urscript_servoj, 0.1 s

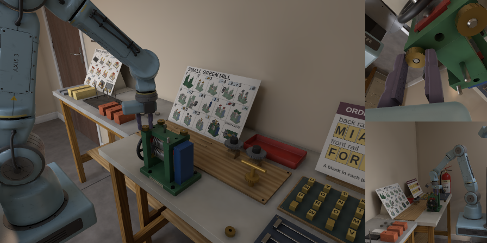R joints 16 10 1 125 -14 53 88, 412 -95 1032, 0 1 -100, 89 -46 0, 23. Torso joints 518. Base. Camera 0 -670 1369, 64 64 -42, 71 -71 -1
servoj([0.2781, 0.1676, 0.0100, 2.1772, -0.2357, 0.9270, 1.5308])
rq_move(172)
set_torso([0.518])
set_base([0.000, 0.000, 0.0000])

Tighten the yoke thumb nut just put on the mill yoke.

servoj([0.2286, 0.1632, -0.0632, 2.1838, -0.2129, 0.9330, 1.9428])
rq_move(203)
set_base([0.000, 0.000, 0.0001])
